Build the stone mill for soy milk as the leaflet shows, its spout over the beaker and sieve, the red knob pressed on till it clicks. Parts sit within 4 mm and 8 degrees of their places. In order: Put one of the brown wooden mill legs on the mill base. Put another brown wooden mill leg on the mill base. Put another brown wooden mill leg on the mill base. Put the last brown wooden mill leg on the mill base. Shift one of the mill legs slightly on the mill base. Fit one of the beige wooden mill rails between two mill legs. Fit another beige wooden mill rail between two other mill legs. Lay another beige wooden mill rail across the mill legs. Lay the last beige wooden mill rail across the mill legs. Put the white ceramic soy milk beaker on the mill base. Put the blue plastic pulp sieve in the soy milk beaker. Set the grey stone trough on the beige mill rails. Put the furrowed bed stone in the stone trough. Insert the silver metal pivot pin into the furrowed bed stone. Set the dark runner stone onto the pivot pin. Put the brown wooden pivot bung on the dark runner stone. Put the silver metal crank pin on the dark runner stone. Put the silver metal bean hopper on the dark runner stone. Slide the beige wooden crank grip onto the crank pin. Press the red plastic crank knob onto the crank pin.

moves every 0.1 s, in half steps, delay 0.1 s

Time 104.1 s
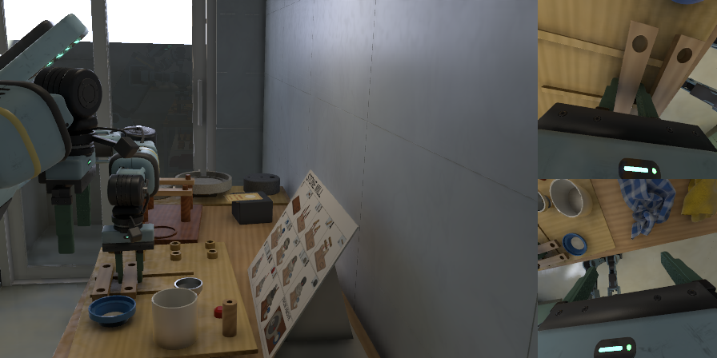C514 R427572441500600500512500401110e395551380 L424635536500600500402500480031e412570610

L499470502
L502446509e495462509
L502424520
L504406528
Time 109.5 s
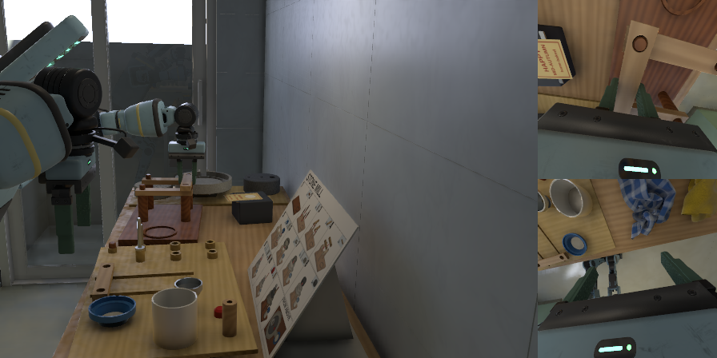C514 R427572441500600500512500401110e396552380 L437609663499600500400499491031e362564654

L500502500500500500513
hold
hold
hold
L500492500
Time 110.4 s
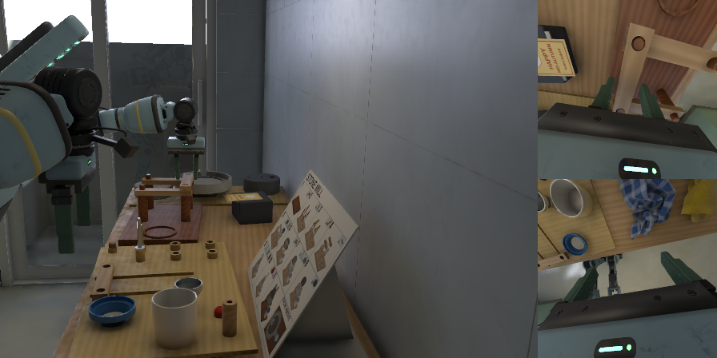C514 R427572441500600500512500401110e396552380 L436604663499600500400499491044e362563654

L491482462
L485496439
L480500415500498500500
L476502399
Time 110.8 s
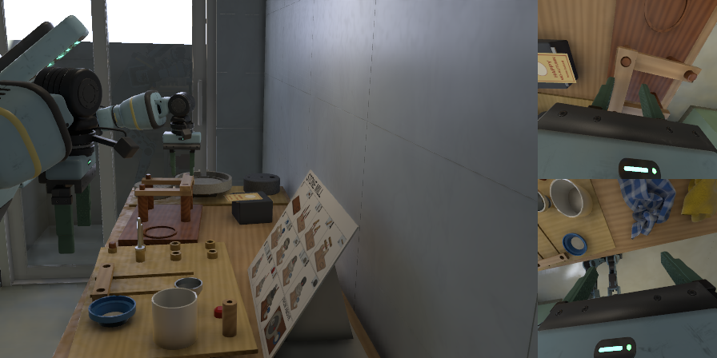C514 R427572441500600500512500401110e396552380 L434600652499600501400499491044e360562654

L476502393498498501500e497496503
L475502390498498501500e504494499
L475502390498498499500e511496497
L475504390498498499500e519496493
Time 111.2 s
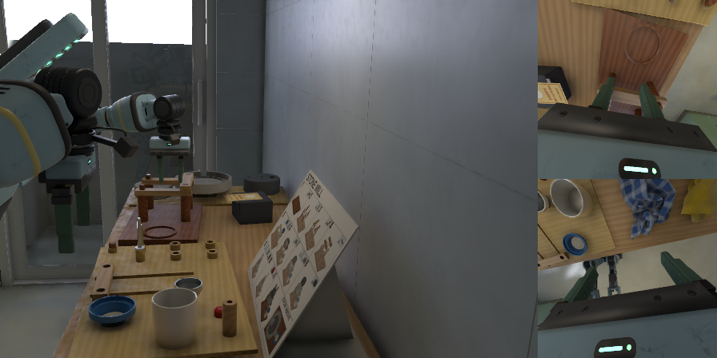C514 R427572441500600500512500401110e395551380 L429600629499600501401499489044e359562655

Re498500499 L475504388e528492490
L477504391499498502500e537492488
L475502390499496502500e547494483
L477500391e553490478
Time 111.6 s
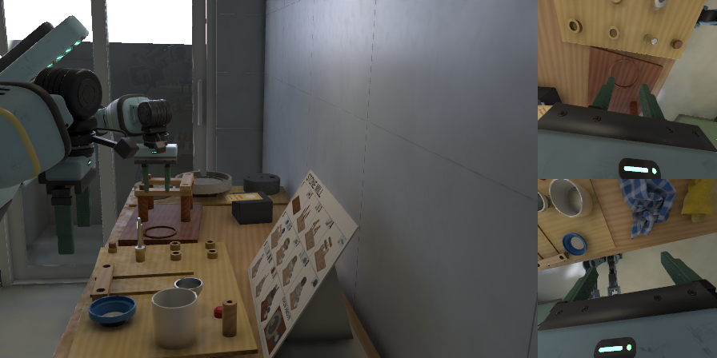C514 R427572441500600500512500401110e395551380 L424601605499600501401499488044e365561653

L477504391498498499500e559488472
L476502393e563484465
L474502392498498499500e567480458
L478502399
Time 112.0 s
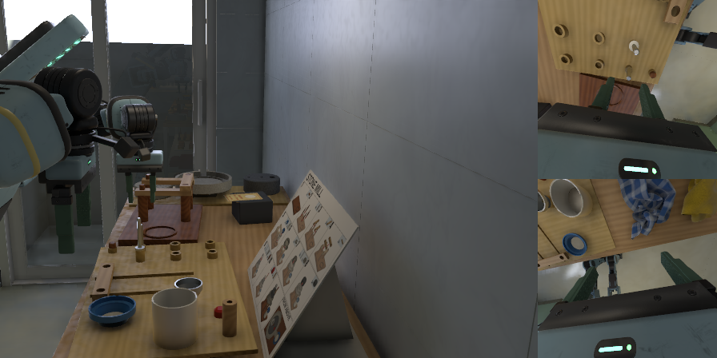C514 R427572441500600500512500401110e395551380 L419601582500600501401500486044e377558647

L481504411
L485512426
L487520440
L485536437500498500500
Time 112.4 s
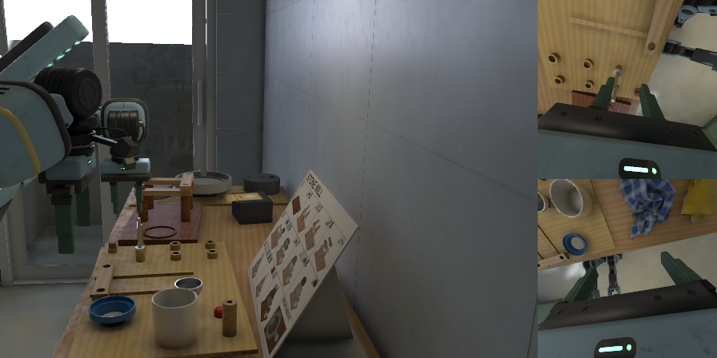C514 R427572441500600500512500401110e395551380 L416603563500600500401500485044e391555637

L481550423
L480558413498498499500e561516431
L481560411e558518424
L482558415498498499500
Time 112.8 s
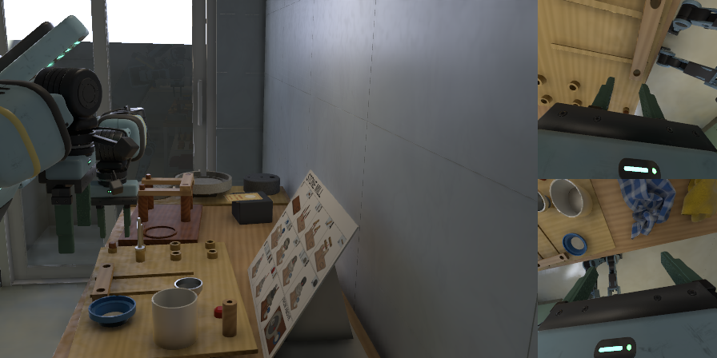C514 R427572441500600500512500401110e395551380 L412614546500600501401500484044e403558624

L483554424
L488546448
L495534475
L498520493
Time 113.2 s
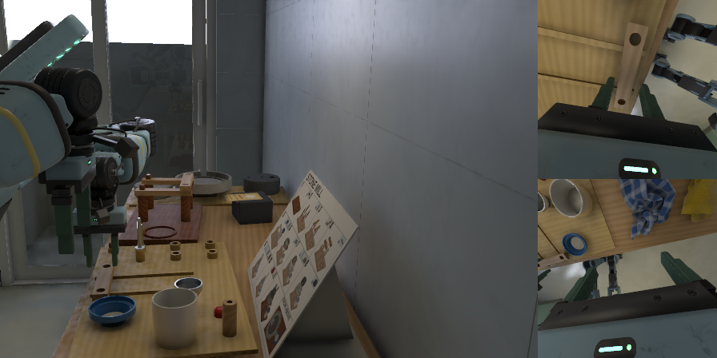C514 R427572441500600500512500401110e395551380 L409625532500600501401500483044e413564609

hold
hold
hold
L502506501499496502500
L503514503499494502500
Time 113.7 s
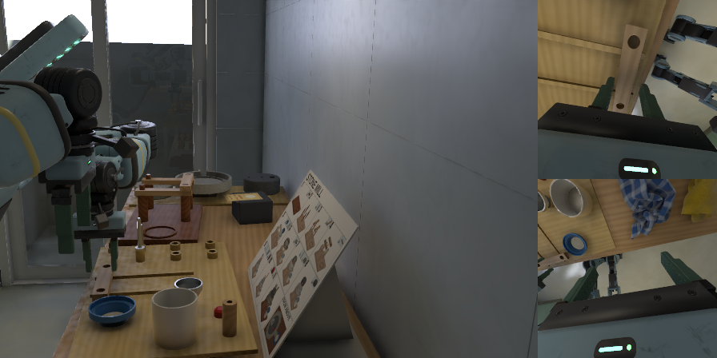C514 R427572441500600500512500401110e395551380 L409627532500600500402500483044e413566608

L503526503
L502534501
L500532500
L500522500
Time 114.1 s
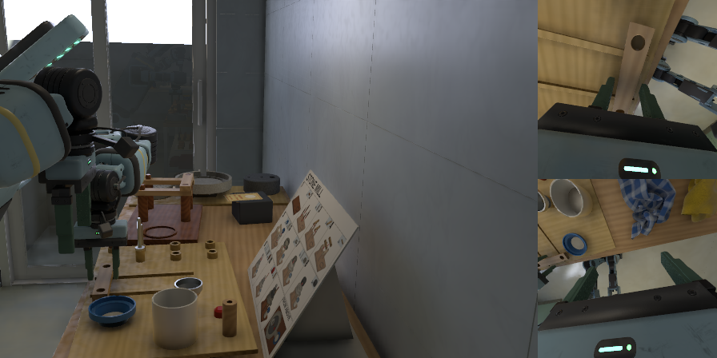C514 R427572441500600500512500401110e395551380 L409633532499600500402499480044e413569608

L500510500
hold
L500500500
L500500500500498500460
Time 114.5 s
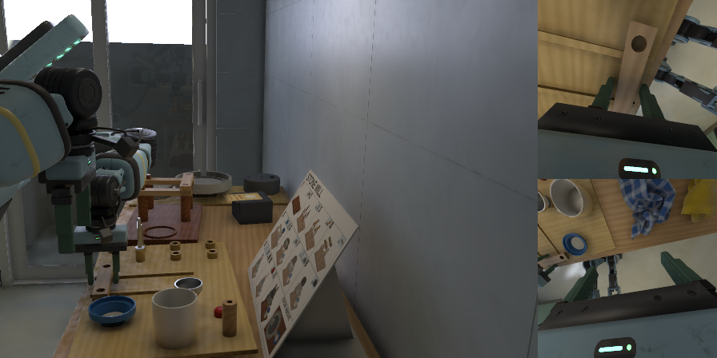C514 R427572441500600500512500401110e395551380 L409635532499600500402499480044e413571608

L500500500500498500460
L500500500500500500465
hold
hold
hold
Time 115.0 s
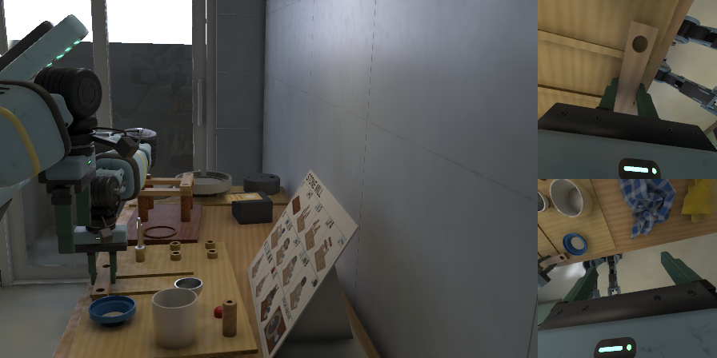C514 R427572441500600500512500401110e395551380 L409635532499600500402499480031e413571608

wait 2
L500490500
L500478500
L500458500e500468506
L499440502e498456506
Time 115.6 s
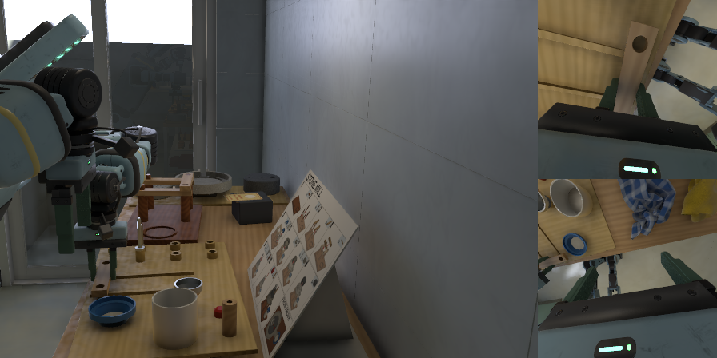C514 R427572441500600500512500401110e395551380 L409632532499600500402499480031e413570608

L499422502
L500414500
L500420500
L502432501
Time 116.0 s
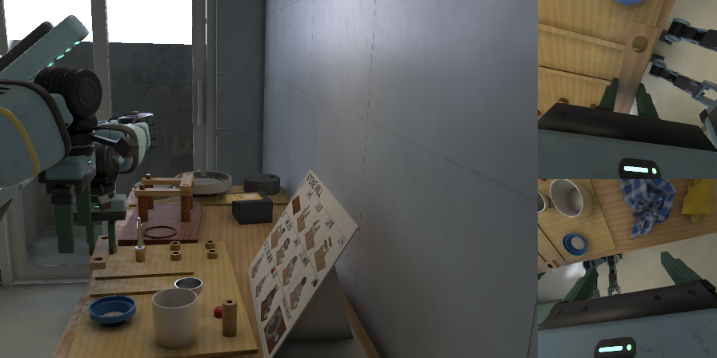C514 R427572441500600500512500401110e395551380 L409614532500600500402499480031e412560609

L500452500
L500470500
hold
L500496500
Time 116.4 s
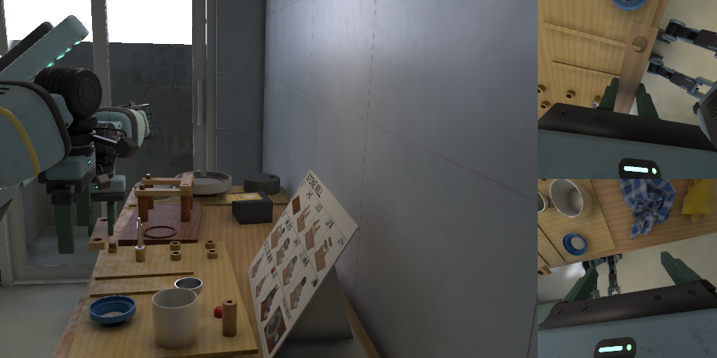C514 R427572441500600500512500401110e395551380 L409605533499600500402499480031e411554609

L500500500
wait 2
B500502500
B500506500
B500511500
B500515500
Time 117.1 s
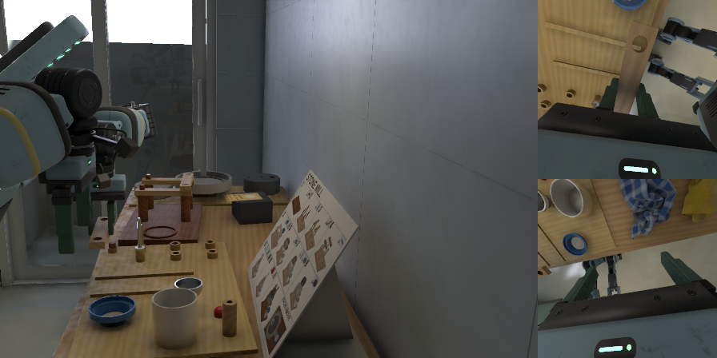C514 R427572442500600500512500401110e395551381 L409605533499600500402499480031e411554610

B500519500
B500522500
B500526500
B501529500
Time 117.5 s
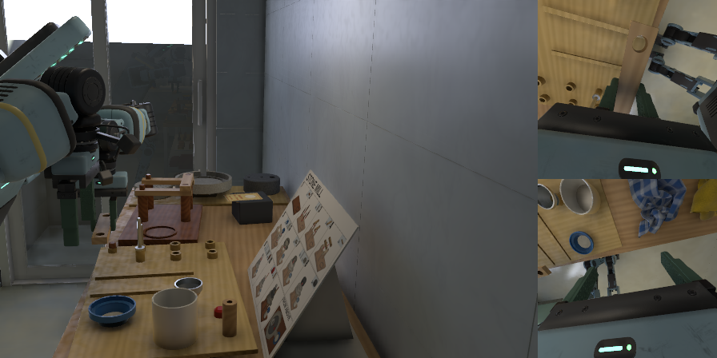C514 R426572450500600500512500401110e394551389 L408605541499600500402499480031e410554618

B501532500
B500534500
B500535500
B500537500
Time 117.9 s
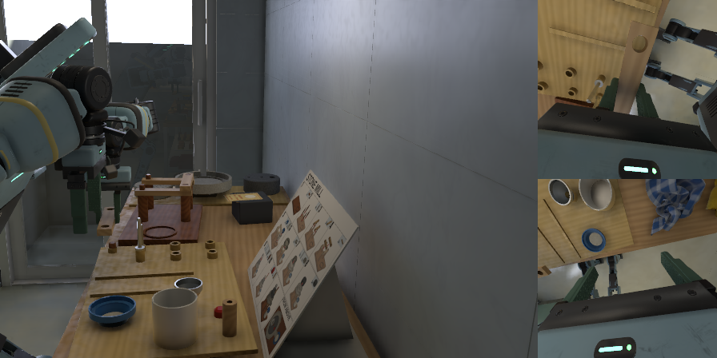C514 R425572464500600500512500401110e393551402 L407605555499600500402499480031e409554631

B500538500
B501538500
B501538500
B500537499
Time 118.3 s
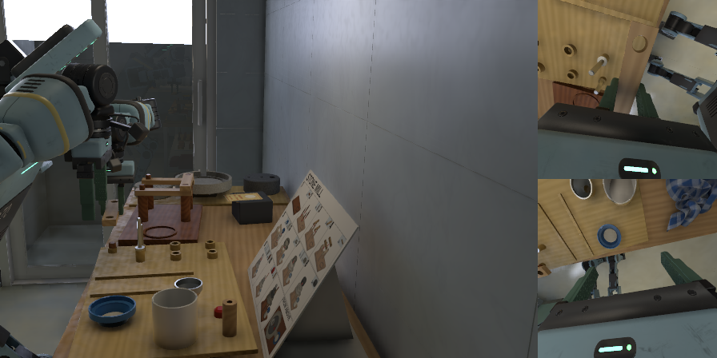C514 R423572480500600500512500401110e391551419 L405605571499600500402499480031e407554648

B500536499
B500535500
B501532500
B501529500
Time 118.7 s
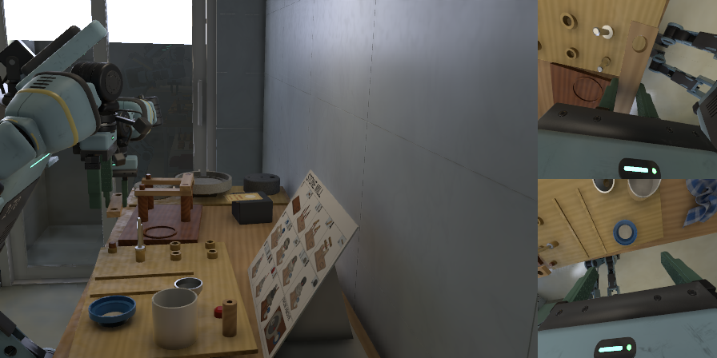C514 R421572495500600500512500401110e389551434 L403605587499600500402499480031e406554663

B500527500
B500524500
B500520500
B500515500
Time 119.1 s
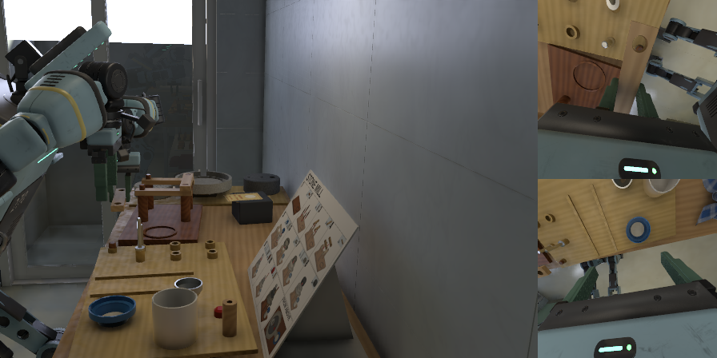C514 R420572507500600500512500401110e388551446 L402605598499600500402499480031e405554675

B500511500
B500508500
hold
hold
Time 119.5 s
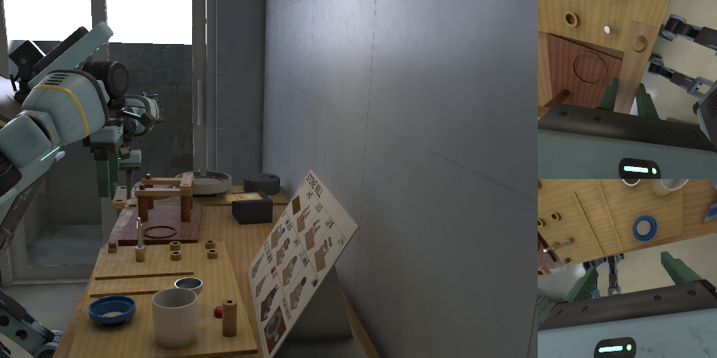C514 R420572512500600500512500401110e387551451 L402605604499600500402499480031e404554680

hold
L501496511
L502490528500502500500
L502482551500504500500
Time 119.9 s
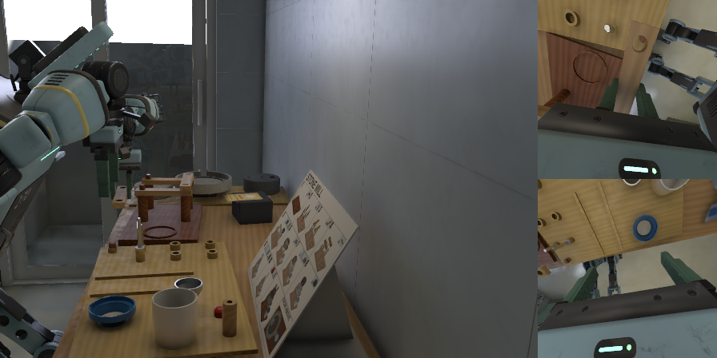C514 R420572512500600500512500401110e387551451 L402605604499600500402499480031e403554681

L502476570500504500500
L503478572500504500500
L503484568
L503492574502504501500
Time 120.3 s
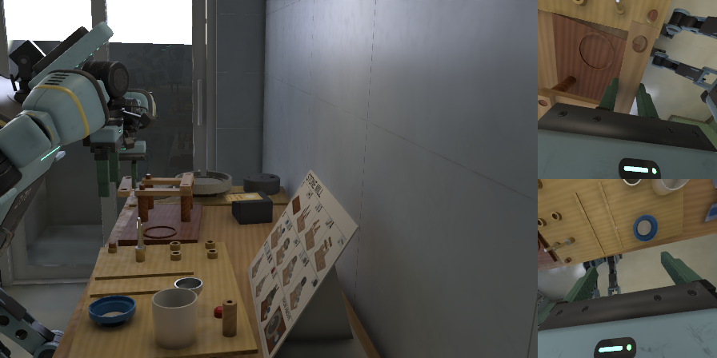C514 R420572513500600500512500401110e387551451 L402601618499600499401499483031e396554694

L505498587502504501500e436512573
L504502599501506502500e423514577
L505502604500506500500e414516572
L505500602500506500500e412516565
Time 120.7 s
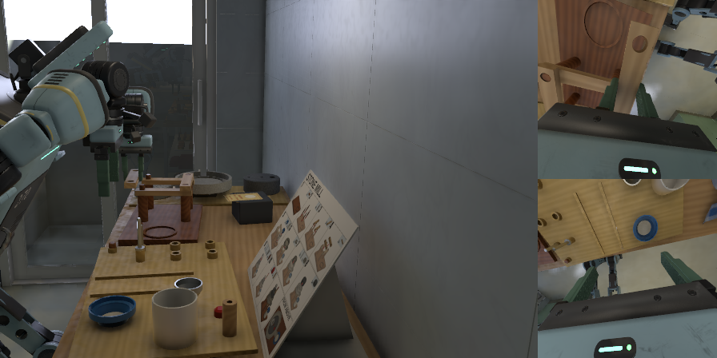C514 R420572513500600500512500401110e387551451 L403600636499600499401499486031e382556709

L505498595502504501500
L505502575502504501500
L504508549
L503514526
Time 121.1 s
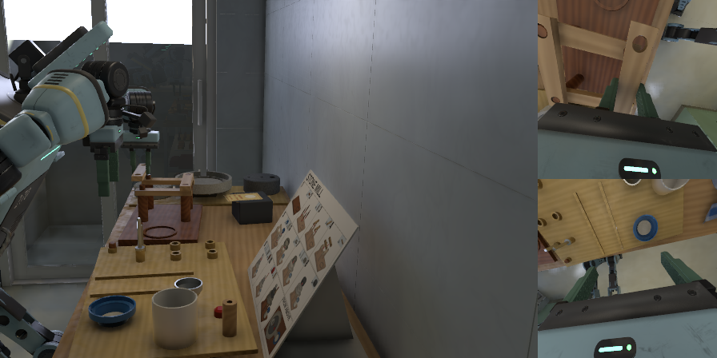C514 R420572513500600500512500401110e387551451 L403600656498600499401498490031e365560721

L500518508
L499512502
L500504500
hold
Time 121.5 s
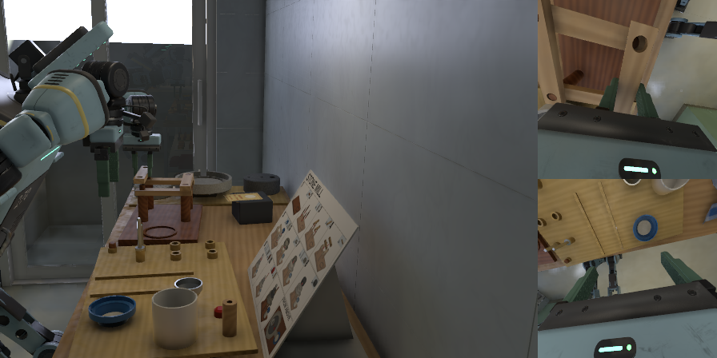C514 R420572513500600500512500401110e387551451 L404603660499600500400499490031e362562722

hold
L502502499
L504502499
L506504502
L508506502502502501500
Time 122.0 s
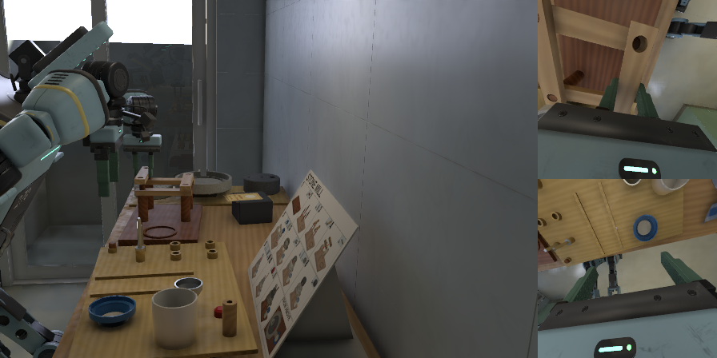C514 R420572513500600500512500401110e387551451 L404604660499600500400499490031e363562722

L506508502
L504508499
L500508500
L500510500
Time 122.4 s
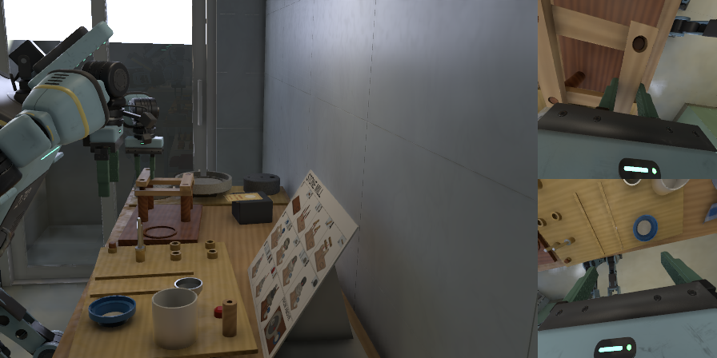C514 R420572513500600500512500401110e387551451 L405605660498600501400498491031e363562722

L500510500
L500510500
L500508500
L500508500
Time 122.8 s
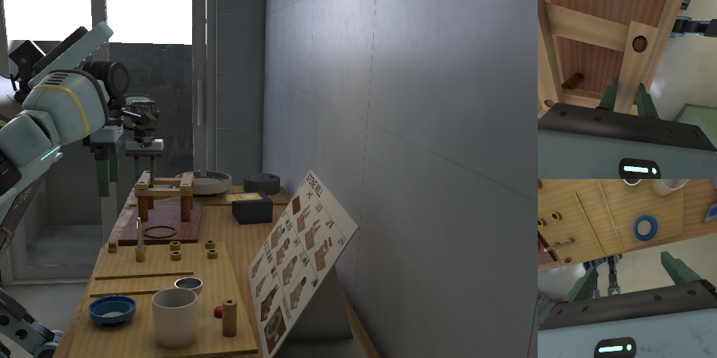C514 R420572513500600500512500401110e387551451 L405608660498600501400498491031e363563722

L500510500
L500510500
L500506500
hold
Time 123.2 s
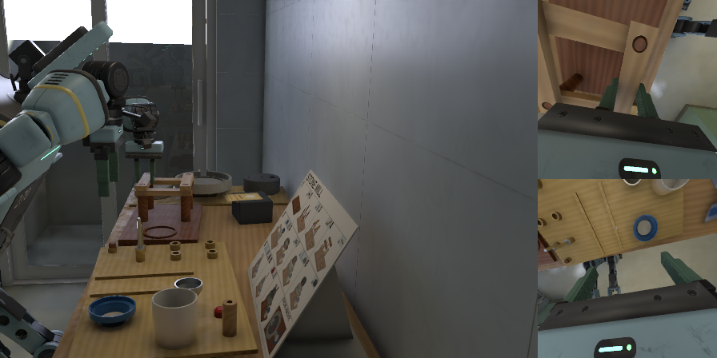C514 R420572513500600500512500401110e387551451 L405609660499600501400499491031e363564722

hold
L500500500500500500500
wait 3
R506506493500502500494 L502500501500500500514
R514514488500506500500 L502500501500500500513
R528528475500512500500 L500492500
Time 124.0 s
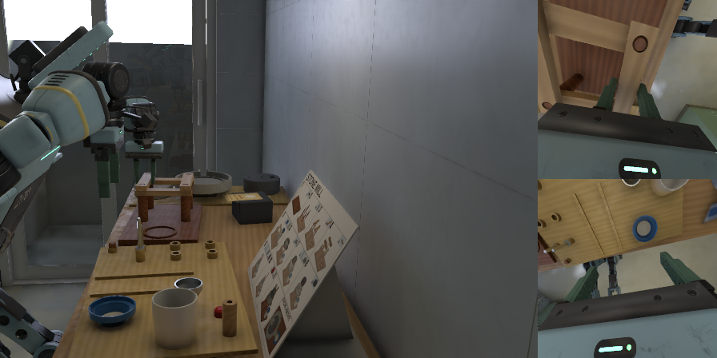C514 R420573512500600500510500401104e387551451 L406609660499600500400499491043e363564722

R541540462500516500500 L498480499499498502500
R552548453500520500500 L499460502499494502500
R557554448500524500500 L498444506502488501500
R560558447498524499500 L498444508500470500500
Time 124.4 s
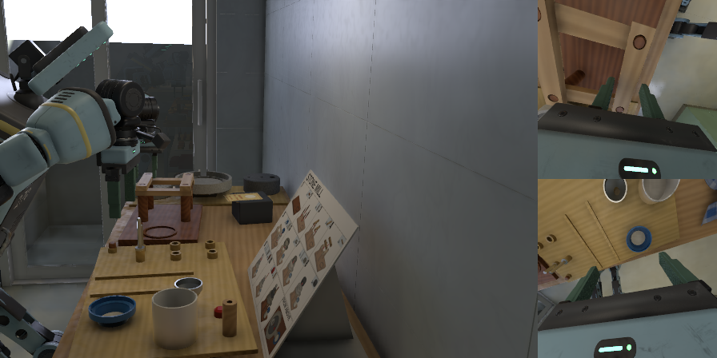C514 R430582503499600500497500400104e385556449 L405603660498600500401498488044e363563722

R560558445499524498500 L497454510500452500500
R560558445499524498500 L496464513500442500500
R560558445499524498500 L496466513501440498500
R562558446500524500500e506508502 L496466513501442498500e487482502
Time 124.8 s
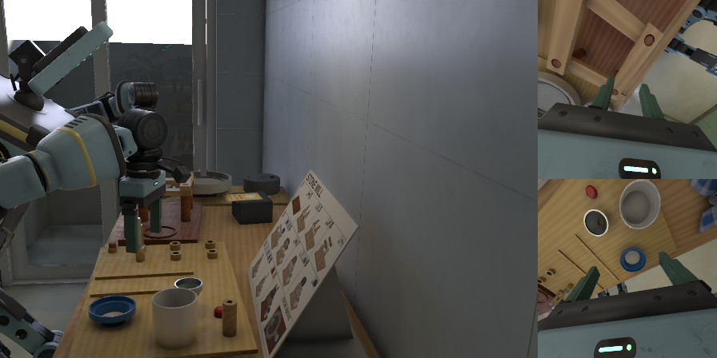C514 R443594491500600500479500402104e384561448 L405593663498600500411498454044e362559722

R560556447500522500500 L496466513500442500500e486482504
R554552453499522498500 L495466515500442500500e487482502
R544548463499518498500 L495464515500442500500
R528538477499510498500 L495462515500442500500
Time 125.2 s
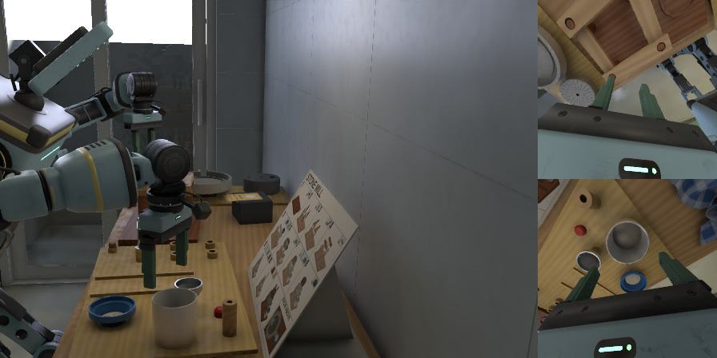C514 R455606480499600500463500407104e386563449 L404585666499600499439499421044e359555723

R512526489 L495462515500442500500
R503514497 L496466513501442498500
R502504501500500500500 L494470513502442499500
L497472511500446500500
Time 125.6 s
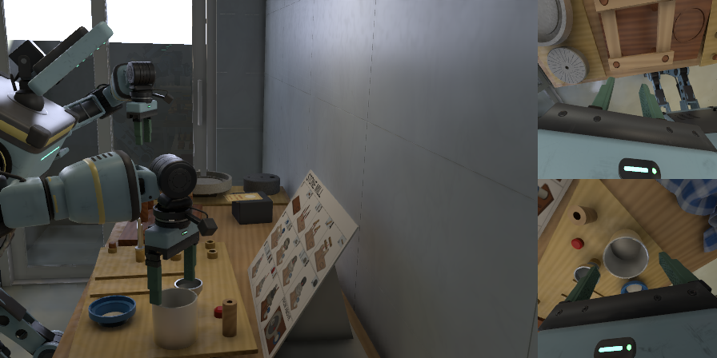C514 R458611478500600499460499408104e387564449 L402577669500600499479499402044e357553723

L497474510500454500500
L498482508500468500500
L498490506500480500500
hold
